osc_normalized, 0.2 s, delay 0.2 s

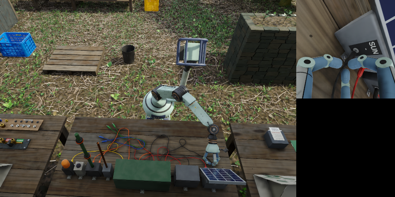R 675 366 37, 79 -2 -61, 29 -87 40, 15, tips 0 -16 132, 12 7 131, -14 8 132. Base. Camera 1265 -62 1359, -67 -2 -74, -3 100 0

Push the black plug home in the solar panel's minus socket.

[-0.003, 0.001, -0.002, 0.000, 0.000, 0.000, 0.92, 0.000, 0.007, 0.000, -0.008, -0.004, -0.001, 0.006, -0.003, 0.001, 0.000, 0.000, 0.000]
